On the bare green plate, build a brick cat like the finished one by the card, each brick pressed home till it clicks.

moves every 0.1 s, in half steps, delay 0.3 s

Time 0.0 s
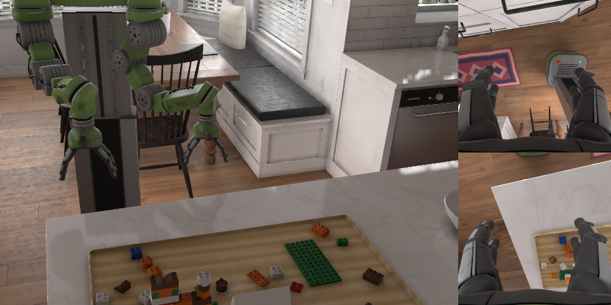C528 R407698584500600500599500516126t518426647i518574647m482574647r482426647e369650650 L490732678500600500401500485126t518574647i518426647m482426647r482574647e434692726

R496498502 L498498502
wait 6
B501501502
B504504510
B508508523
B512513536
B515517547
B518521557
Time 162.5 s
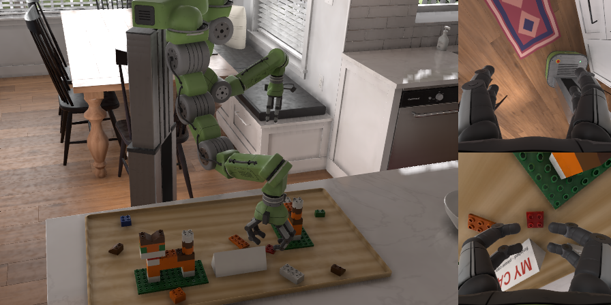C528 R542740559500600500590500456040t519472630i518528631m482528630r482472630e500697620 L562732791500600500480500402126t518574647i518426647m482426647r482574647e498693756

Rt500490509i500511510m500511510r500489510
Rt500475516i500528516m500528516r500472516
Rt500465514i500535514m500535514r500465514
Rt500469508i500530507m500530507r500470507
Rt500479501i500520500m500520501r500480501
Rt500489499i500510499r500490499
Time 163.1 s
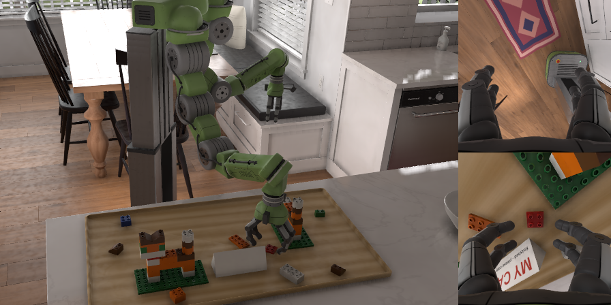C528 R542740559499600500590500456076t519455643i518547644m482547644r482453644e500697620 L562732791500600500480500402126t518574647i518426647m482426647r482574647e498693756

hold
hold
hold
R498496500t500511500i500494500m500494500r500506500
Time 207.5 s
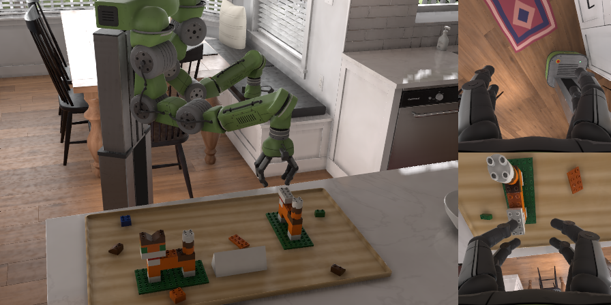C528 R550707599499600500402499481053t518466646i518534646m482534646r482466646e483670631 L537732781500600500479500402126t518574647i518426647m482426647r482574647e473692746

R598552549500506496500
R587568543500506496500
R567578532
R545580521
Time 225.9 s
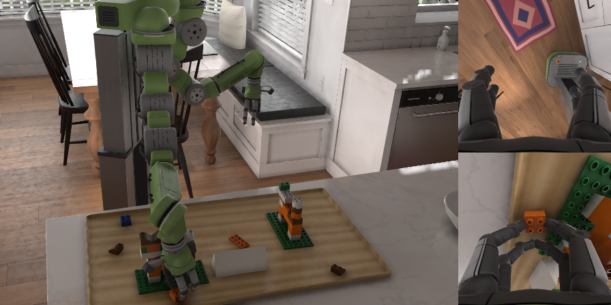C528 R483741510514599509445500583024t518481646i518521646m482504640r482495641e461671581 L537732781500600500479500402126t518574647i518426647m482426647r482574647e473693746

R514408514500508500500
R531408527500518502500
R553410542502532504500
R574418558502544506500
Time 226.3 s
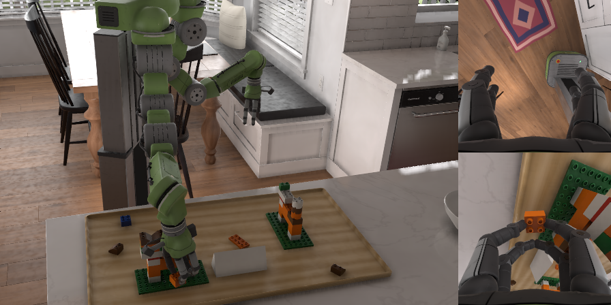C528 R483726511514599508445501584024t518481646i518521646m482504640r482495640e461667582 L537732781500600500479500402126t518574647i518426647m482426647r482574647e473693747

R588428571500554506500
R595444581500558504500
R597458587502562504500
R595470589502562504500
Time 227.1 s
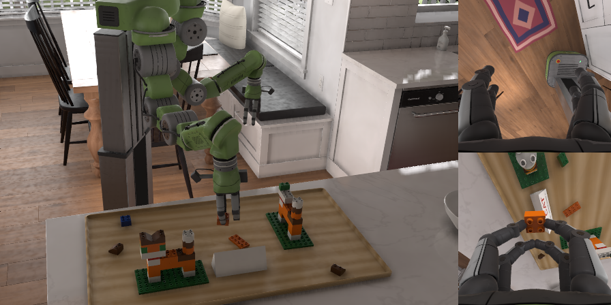C528 R514698536510599499508500600024t518481646i518521646m482504640r482495640e475666599 L537732781500600500479500402126t518574647i518426647m482426647r482574647e473693746

R577512602498562498500
R573516604498562498500
R571520606498562496500
R567522606498560496500
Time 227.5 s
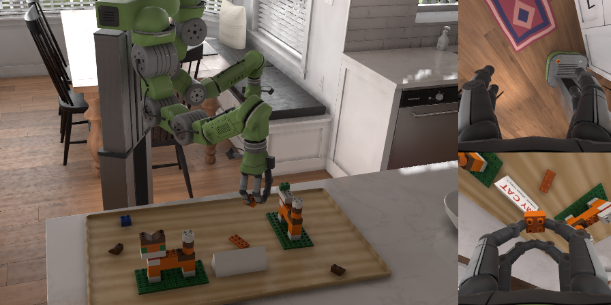C528 R533698556508599493552502585024t518481646i518521646m482504640r482495640e482671611 L537732781500600500479500402126t518574647i518426647m482426647r482574647e473693746

R561524604498558494500
R551524590498550494500
R538524573498540494500
R526524551498528496500
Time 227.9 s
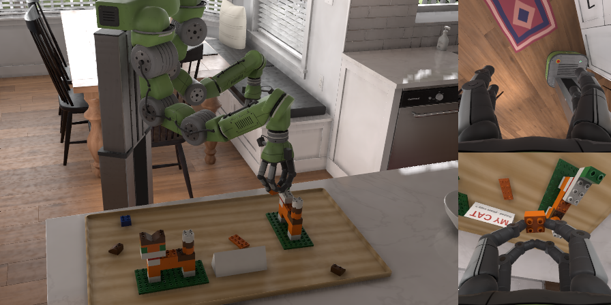C528 R549702578505599487584502554024t518481646i518521646m482504640r482495640e488676623 L537732781500600500479500402126t518574647i518426647m482426647r482574647e473693746

R511522528500516498500
R502520512
R500516502502502498500
R498512500t501534481i499451467
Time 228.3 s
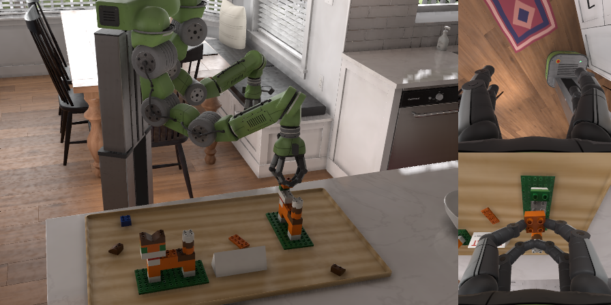C528 R558707594504599483597501526024t518481646i518521646m482504640r482495640e492681630 L537732781500600500479500402126t518574647i518426647m482426647r482574647e473693746

R496508500
Re486464506
R498500500
hold
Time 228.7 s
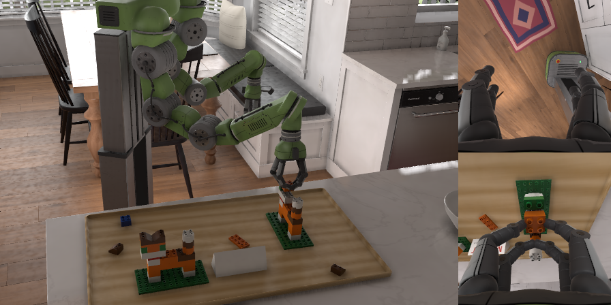C528 R558711596504599484597500523024t518481646i518521646m482504640r482495640e492684631 L537732781500600500479500402126t518574647i518426647m482426647r482574647e473692746

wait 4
R496500498
Re486460504
hold
hold
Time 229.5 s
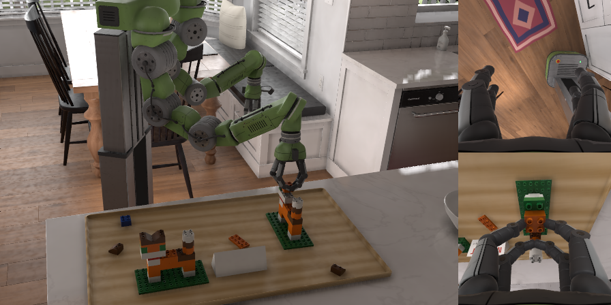C528 R558712596504599484597499523024t519481646i518521646m482504640r482495640e492685631 L537732781500600500479500402126t518574647i518426647m482426647r482574647e473692746

hold
R498498500
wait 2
R498502502498498500500
R498506506496496498500
R498506506
R498504502e498500502
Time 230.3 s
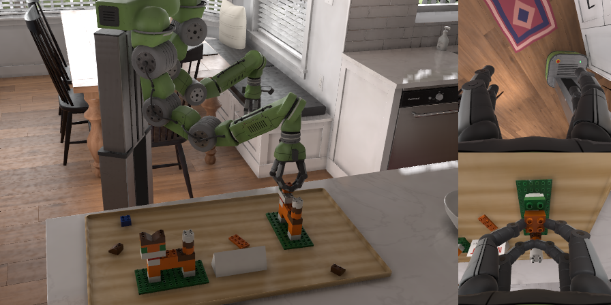C528 R558712595504599484597500523024t519481646i518521646m482504640r482495640e492685631 L537732781500600500479500402126t518574647i518426647m482426647r482574647e473692746

R498506500e498494500
R496508500e496498500
R498512500e500506500
R498518500e500508500
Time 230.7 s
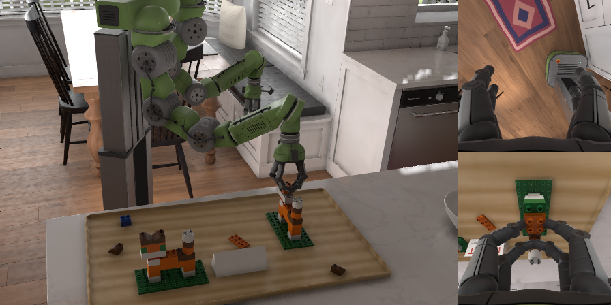C528 R558713596505598482597499524024t519481646i518521646m482504640r482495640e491686632 L537732781500600500479500402126t518574647i518426647m482426647r482574647e473692746

R498524498e498510500
R498524498
R498518498t499535480i500452469
R498514498
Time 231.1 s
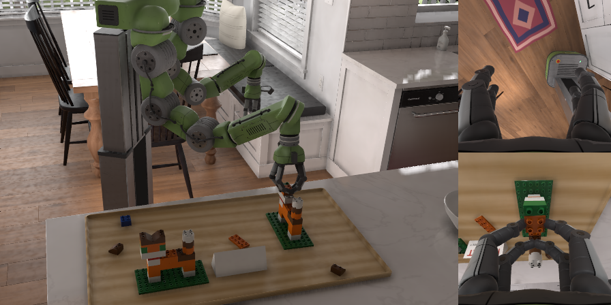C528 R558715596506598482597499525024t519481646i518521646m482504640r482495640e490687632 L537732782500600500479500402126t518574647i518426647m482426647r482574647e473692746

R498508498
R498504498
R498504500
hold
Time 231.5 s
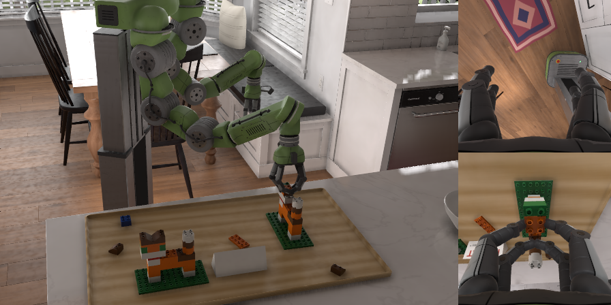C528 R558715596506598483597499524024t518481645i518521646m482504640r482495640e490687632 L537732782500600500479500402126t518574647i518426647m482426647r482574647e473692746

hold
R498500500t500519492i500472488m500484491r500517491
R498498500t500499500i500499500m500499500r500501500
R498498500i500501500m500501500r500499500e496484500
Rt500499500i500501500m500501500e496482500
R498496500t500499500i500501500m500501500r500499500
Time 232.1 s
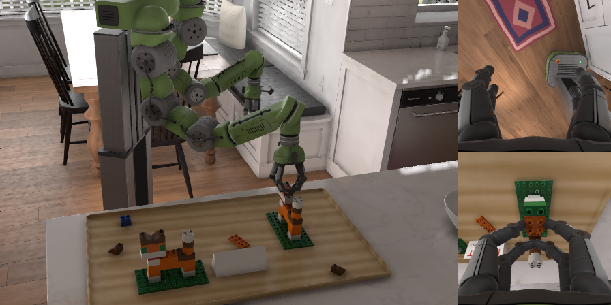C528 R558715596505598483597499524025t518481646i518522646m482505641r482495641e490686632 L537732781500600500479500402126t518574647i518426647m482426647r482574647e473692746

R498492500t500498500i500502500m500502500r500498500
R496476498t500493500i500506500m500513503r500487503
R494462498t500493500m500516504r500484504
R484460493502498502500t500496500i500503500m500516504r500485504
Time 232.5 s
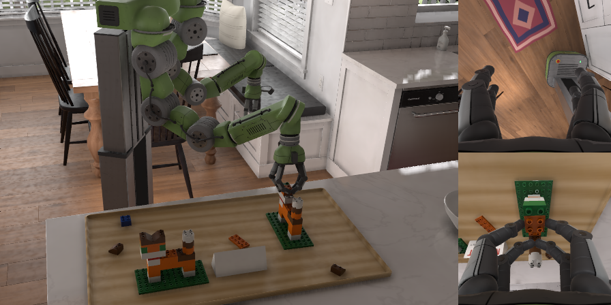C528 R558715596505598483597499524031t518478646i518524646m482507642r482492642e490686632 L537732781500600500479500402126t518574647i518426647m482426647r482574647e473692746

R467466483t500500501i500499500m500510502r500490502
R445478470504496502500i500499500m500506501r500494501
R427488458504492502500
R410502447506490504500
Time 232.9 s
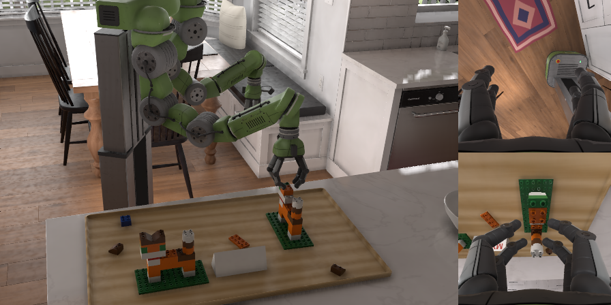C528 R556708595505598483597500525042t518471646i518529646m482523646r482477646e490682632 L537732781500600500479500402126t518574647i518426647m482426647r482574647e473692746

R400514441506490504500
R398526439506490504500
R396534439506490506500
R398538439506490506500
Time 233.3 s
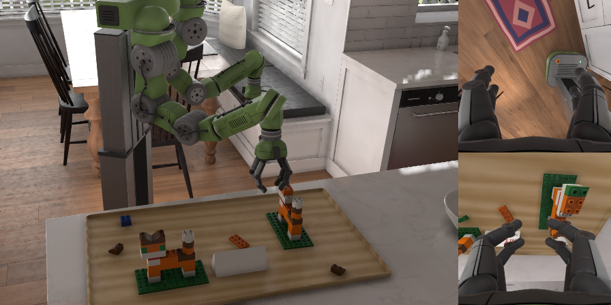C528 R540706586504599487595500531040t518472647i518528646m482527646r482473646e481679630 L537732781500600500479500402126t518574647i518426647m482426647r482574647e473692746

R398544439506490504500
R396548439506490504500
R396550441504490504500
R398550441504490504500
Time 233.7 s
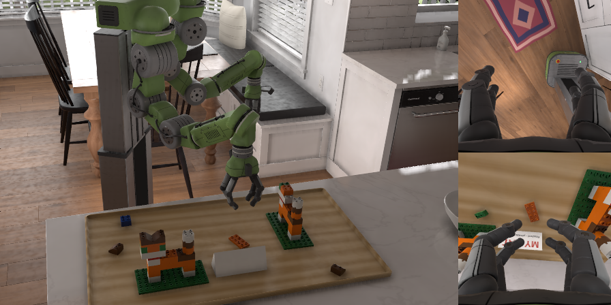C528 R518714573503600492592500538040t518472647i518528646m482527646r482473646e469683628 L537732781500600500479500402126t518574647i518426647m482426647r482574647e473692746

R402548443504490504500
R416546453504492504500
R435542464504494504500
R457534475502496502500
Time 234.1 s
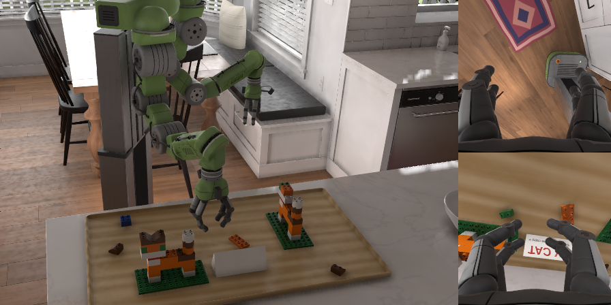C528 R497725560501600497589500545040t518472647i518528646m482527646r482473646e462687626 L537732781500600500479500402126t518574647i518426647m482426647r482574647e473692746

R476526487
R488518496
R496508500
R498502502
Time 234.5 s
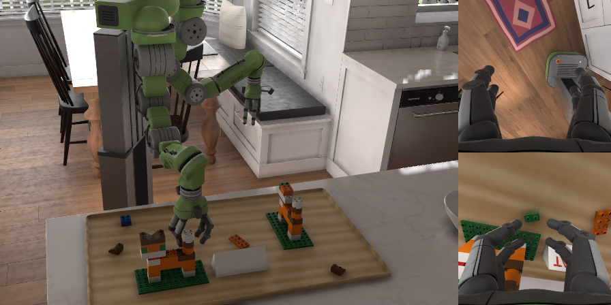C528 R484733552500600500587500549040t518472647i518528646m482527646r482473646e459690622 L537732781500600500479500402126t518574647i518426647m482426647r482574647e473692746

Re498452508
Re498450508
hold
hold
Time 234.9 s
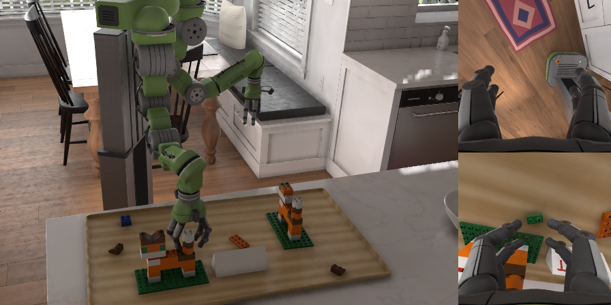C528 R484735552500600500587500549040t518472647i518528646m482527646r482473646e458691623 L537732781500600500479500402126t518574647i518426647m482426647r482574647e473692746

hold
hold
R500498502
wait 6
R504510502500484500500
R508522500502472500500
R504528500500480500500
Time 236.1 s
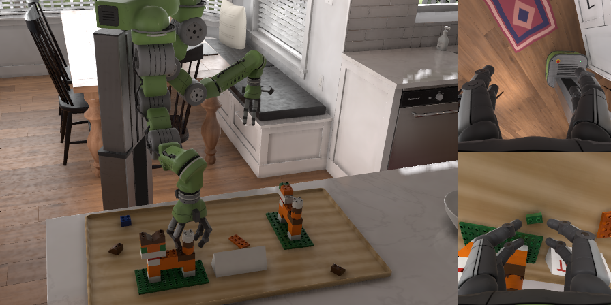C528 R484735552500600500587500549040t518472647i518528646m482527646r482473646e458691623 L537732781500600500479500402126t518574647i518426647m482426647r482574647e473692746

R500528502500492500500
R500522502
R498512500
hold
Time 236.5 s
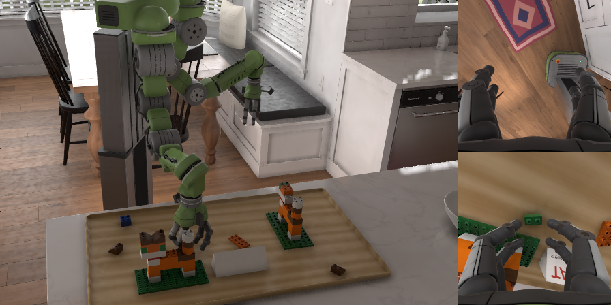C528 R485739552500600500580500560040t518472647i518528646m482527646r482473646e459692623 L537732781500600500479500402126t518574647i518426647m482426647r482574647e473692746

Rr500498501
hold
hold
Rt500506499i500495500m500495500r500504500
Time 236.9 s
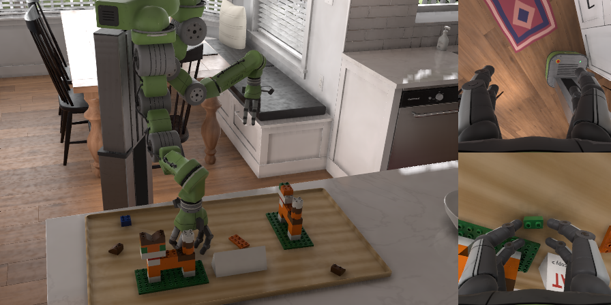C528 R485743552500600500580500561040t518472647i518528646m482527646r482474646e459694623 L537732781500600500479500402126t518574647i518426647m482426647r482574647e473692746

Rt500512499i500489500m500490500r500511500
Rt500512500i500488500m500489500r500512500
Rt500503499i500495499m500496499r500505499
Rt500515493i500477490m500481491r500519491
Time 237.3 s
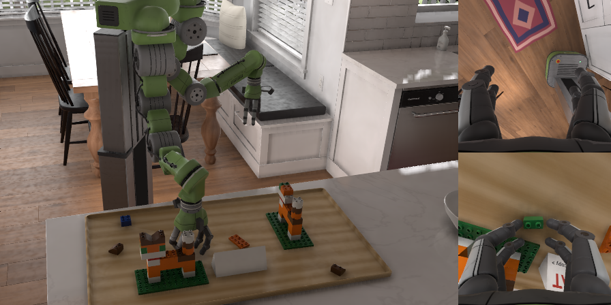C528 R485743552500600500580500561035t518475647i518526646m482525646r482474646e459694623 L537732781500600500479500402126t518574647i518426647m482426647r482574647e473692746

Rt500528485i500460477m500466479r500534479
Rt500534480i500453469m500461473r500539473
Ri500454470m500472481r500527481
R498498502t500536480i500452469m500471481r500529480
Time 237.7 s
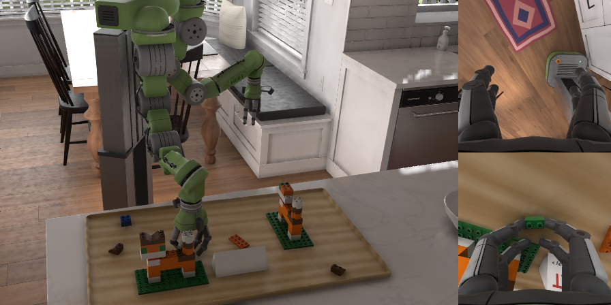C528 R485743552500600500580500561026t518480646i518521646m482509642r482491642e459694623 L537732781500600500479500402126t518574647i518426647m482426647r482574647e473692746

R498496502t500535481
R500488502
R506478504
R516468511500504500500
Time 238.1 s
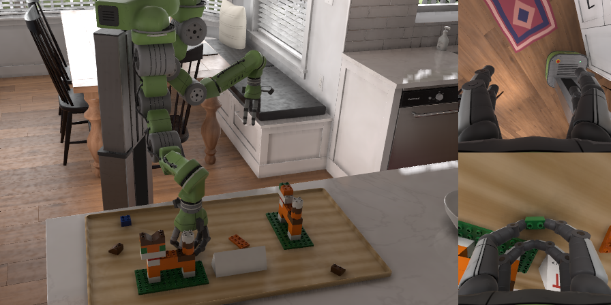C528 R485743552500600500580500561024t518481645i518521646m482504639r482495640e459694623 L537732781500600500479500402126t518574647i518426647m482426647r482574647e473692746

R533460519500506500500
R553454528500508500500
R575450540500512500500
R587448545500514500500
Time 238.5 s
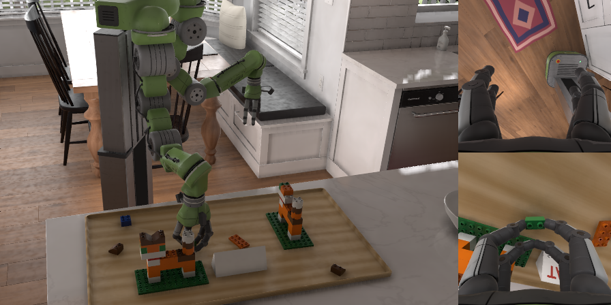C528 R488738553500600500581500559024t518481645i518521646m482504640r482495640e459692623 L537732781500600500479500402126t518574647i518426647m482426647r482574647e473692746

R596444549500516500500
R600444551502516498500
R600444551502516498500
R598446551500516498500
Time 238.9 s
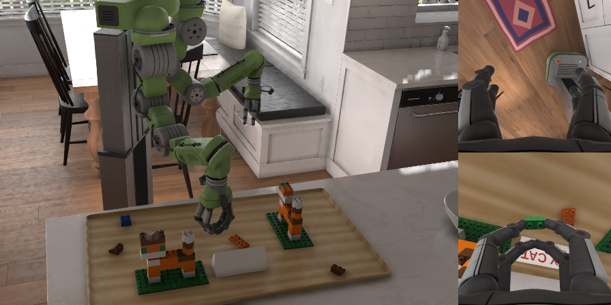C528 R504727562499600499586501552024t518481645i518521646m482504640r482495640e464688624 L537732781500600500479500402126t518574647i518426647m482426647r482574647e473692746

R596448551500516498500
R598454551500514498500
R598460549502514500500
R596470549502516500500
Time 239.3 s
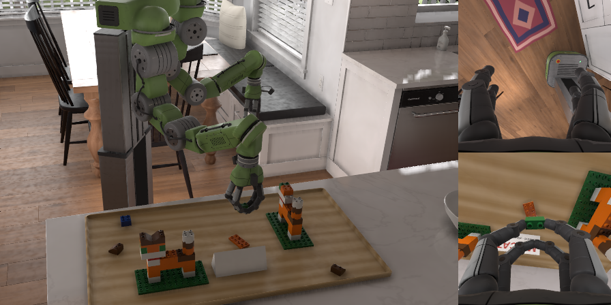C528 R526716573499600499591501541024t518481645i518521646m482504640r482495640e473681623 L537732781500600500479500402126t518574647i518426647m482426647r482574647e473692746

R592478547500516498500
R579490542500512498500
R563500534500510498500
R541510523
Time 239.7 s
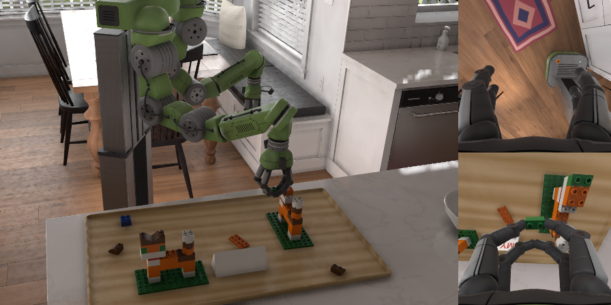C528 R547708583498600500595501530024t518481645i518521646m482504640r482495640e486673623 L537732781500600500479500402126t518574647i518426647m482426647r482574647e473692746

R520514511500504496500
R506516504
R498518502
R498514500
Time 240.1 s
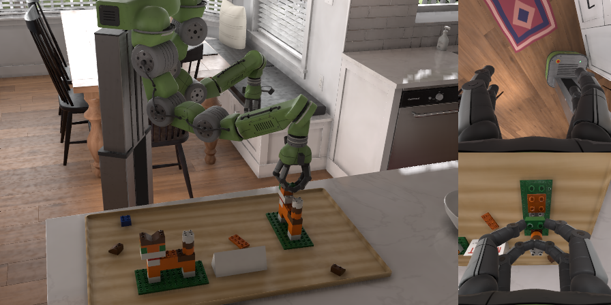C528 R560709590499600500597501524024t518481645i518521646m482504640r482495640e496673623 L538732781500600500479500402126t518574647i518426647m482426647r482574647e473692746

R498510500
hold
hold
hold
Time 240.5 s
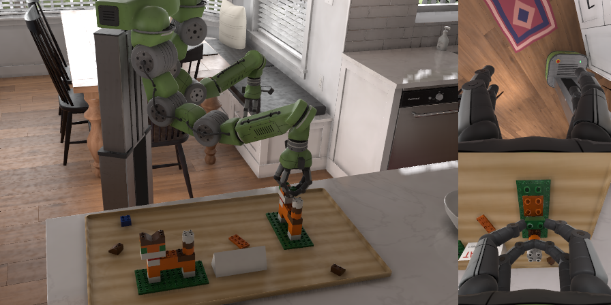C528 R560712590500600500597500523024t518481645i518521646m482504640r482495640e496677623 L537732781500600500479500402126t518574647i518426647m482426647r482574647e473692746

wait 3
R496498500
hold
hold
R498500500
Re492456504
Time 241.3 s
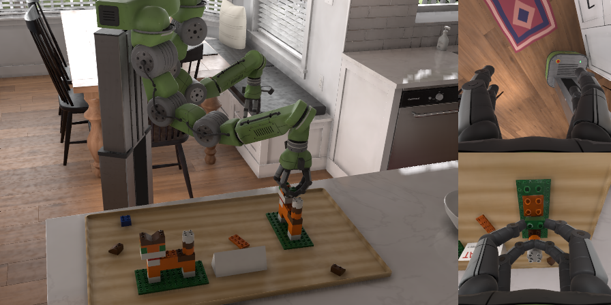C528 R560713590500600500597500523024t518481645i518521646m482504640r482495640e496677623 L537732781500600500479500402126t518574647i518426647m482426647r482574647e473692746

R498498500
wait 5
R494502504500502500500
R492506506
R494506504
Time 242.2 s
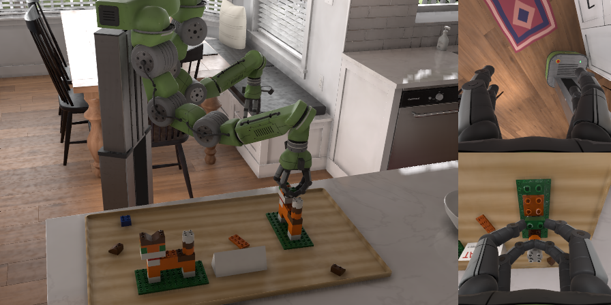C528 R560713590500600500597500523024t518481645i518521646m482504640r482495640e496677623 L537732781500600500479500402126t518574647i518426647m482426647r482574647e473692746

R496506502e500498500
R498506500e500496500
R498508500i499451468m500471480r500530480
R496510500
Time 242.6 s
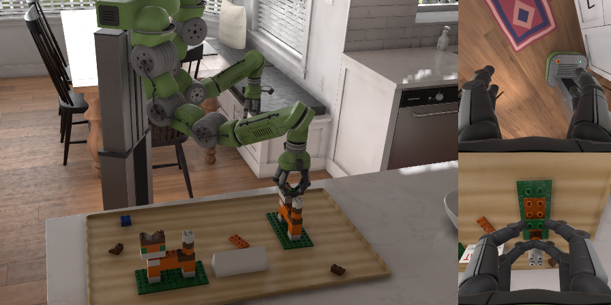C528 R560714590500600500597500523024t518481645i518521646m482504640r482495640e495678624 L537732781500600500479500402126t518574647i518426647m482426647r482574647e473692746

R496510500
R496514500
R498512500
R496508502
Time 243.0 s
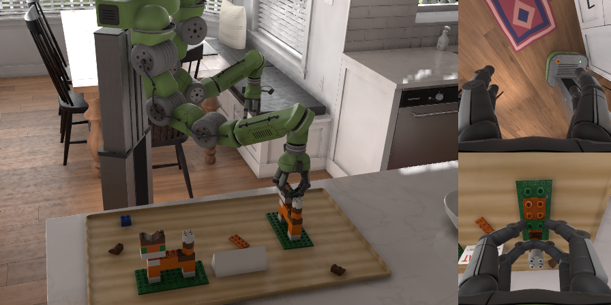C528 R560716590500600500597500523024t518481645i518521646m482504640r482495641e495678624 L537732781500600500479500402126t518574647i518426647m482426647r482574647e473692746

R498504502
R498504500
hold
hold
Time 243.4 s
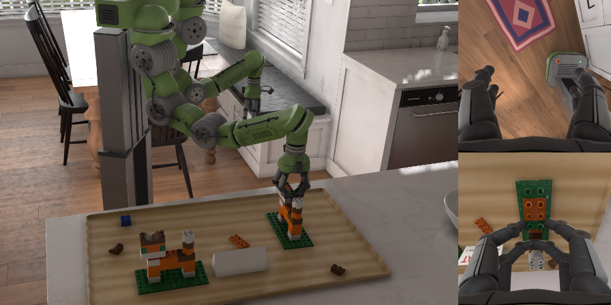C528 R560716590500600500597500522024t518481645i518521646m482505640r482495641e495679624 L537732781500600500479500402126t518574647i518426647m482426647r482574647e473692746

R496500502t500518493i499472488m500484491r500516491
R498498500t500499500i500499500m500499500r500501500
R498498500i500501500m500501500r500499500
Rt500499500i500501500m500501500r500499500e496468502
R496496500t500499500i500501500m500501500r500499500
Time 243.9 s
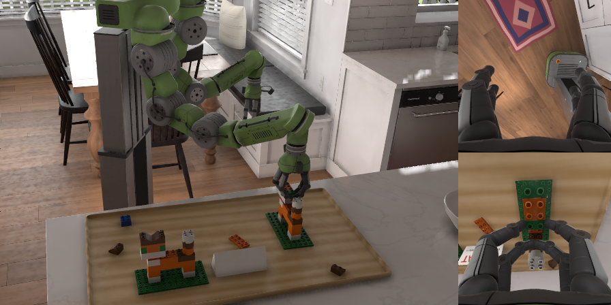C528 R560716590500600500597500523025t518480646i518522646m482505641r482495641e495679624 L537732781500600500479500402126t518574647i518426647m482426647r482574647e473692746

R498494500t500498500i500502500m500502500r500498500
R498492500t500491500i500508500m500515503r500485503
R498486500t500487500i500514500m500523504r500478504
R498482502t500491500i500510500m500522504r500478504
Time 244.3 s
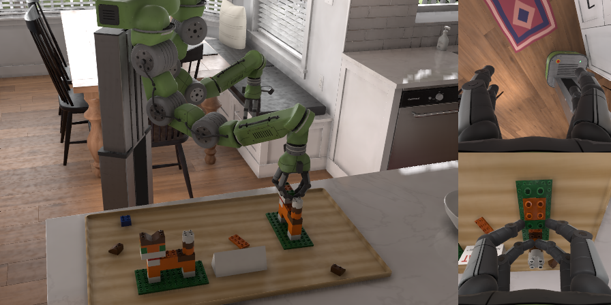C528 R560716590500600500597500523031t518478646i518524646m482507641r482492642e495678624 L537732781500600500479500402126t518574647i518426647m482426647r482574647e473692746

R498478502i500504500m500515502
R498480500m500508501r500492501
R498484500t500499501m500504501
Re494454502
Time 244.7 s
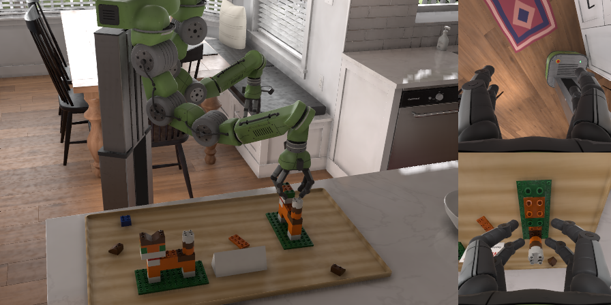C528 R560713590500600500597500523053t518466646i518535646m482528645r482472646e495677624 L537732781500600500479500402126t518574647i518426647m482426647r482574647e473692746

hold
Rr500499500
hold
Rm500501500
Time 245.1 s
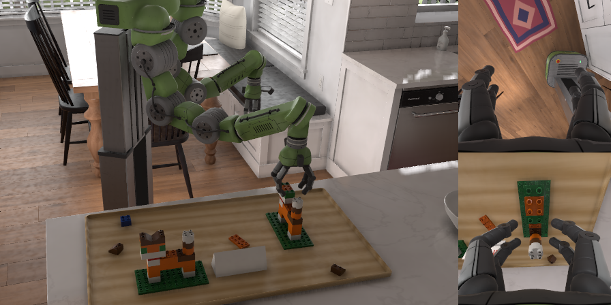C528 R560710590500600500597500523054t518465647i518535647m482534647r482466646e496674624 L537732781500600500479500402126t518574647i518426647m482426647r482574647e473692746

Rt500495502i500505502m500506502r500494502
Rt500482503i500518503m500519503r500481503
Rt500471502i500531502m500531502r500469502
Rt500468498i500533498m500533498r500467498
Rr500477497
Rt501489497i500511497
hold
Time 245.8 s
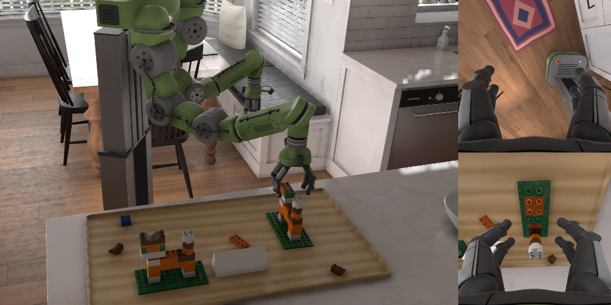C528 R560710590500600500597500523087t518448650i518551650m482551650r482449650e496675624 L537732781500600500479500402126t518574647i518426647m482426647r482574647e473692746

hold
Rt500499500
R496498500t500505500i500497500m500498500r500503500
R496494500t500512500i500492500m500492500r500508500
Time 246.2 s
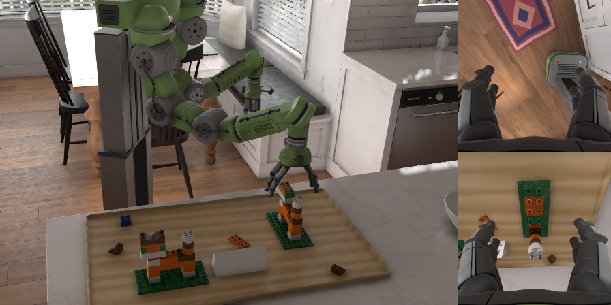C528 R560710590500600500597500523126t519427647i518573647m482573647r482426647e496675624 L537732781500600500479500402126t518574647i518426647m482426647r482574647e473692746

R494490500t500512500i500488500m500488500r500511500
R490486496500498500500t500509500i500489500m500489500r500511500
R482486493500496500500t500506500i500489500m500489500r500510500
R476484489500492500500t500505500i500489500m500489500r500510500
